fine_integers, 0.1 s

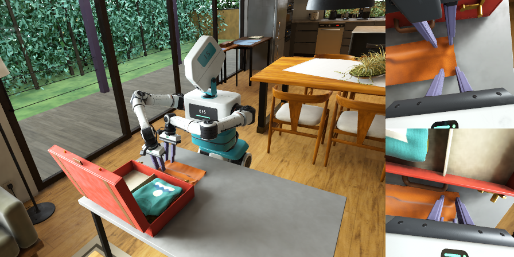R 448 -111 805, -21 -1 -98, 4 -100 0, 36. L 353 -122 805, 20 0 -98, 3 -100 1, 36. Base. Camera 1317 820 1672, -71 -55 -45, -58 81 -7
44831,-11138,80543,31174,548,-3265,3624,35341,-12249,80501,31194,486,3199,3578,0,0,0

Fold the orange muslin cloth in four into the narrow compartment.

44730,-11145,79943,31171,546,-3261,3623,35440,-12242,80001,31187,490,3204,3578,-20,6,1
